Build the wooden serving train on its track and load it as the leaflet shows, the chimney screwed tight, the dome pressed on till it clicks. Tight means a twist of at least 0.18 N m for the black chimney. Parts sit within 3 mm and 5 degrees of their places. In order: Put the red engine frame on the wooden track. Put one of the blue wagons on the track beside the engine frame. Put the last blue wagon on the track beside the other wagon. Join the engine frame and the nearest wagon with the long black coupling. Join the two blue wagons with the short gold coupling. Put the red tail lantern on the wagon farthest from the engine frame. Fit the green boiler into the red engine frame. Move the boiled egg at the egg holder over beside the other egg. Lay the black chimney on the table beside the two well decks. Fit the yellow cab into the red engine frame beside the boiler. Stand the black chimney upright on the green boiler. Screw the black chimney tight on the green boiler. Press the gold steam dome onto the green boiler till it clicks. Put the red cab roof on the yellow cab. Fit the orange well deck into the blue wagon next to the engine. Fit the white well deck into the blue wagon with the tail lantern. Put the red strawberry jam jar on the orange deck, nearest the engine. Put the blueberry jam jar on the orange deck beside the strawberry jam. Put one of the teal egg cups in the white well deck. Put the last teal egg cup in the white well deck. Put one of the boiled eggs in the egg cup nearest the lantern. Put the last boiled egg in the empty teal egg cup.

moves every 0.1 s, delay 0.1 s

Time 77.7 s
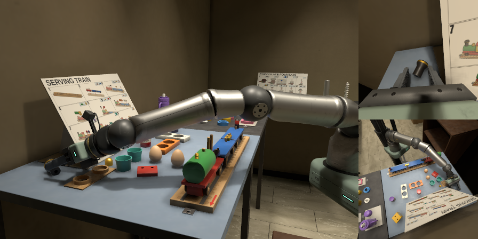C512 R416575435413545519527513595050e554532440

R498503501
R498504501
R497504501
R498504501
R499502501
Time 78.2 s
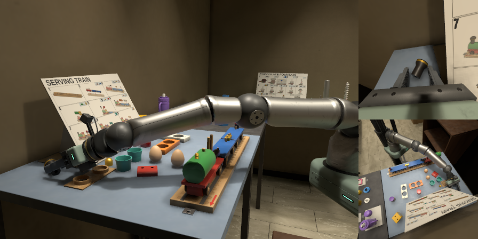C512 R414578436413545519527513595050e553537442

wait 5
R500500499
hold
R500500499
hold
hold
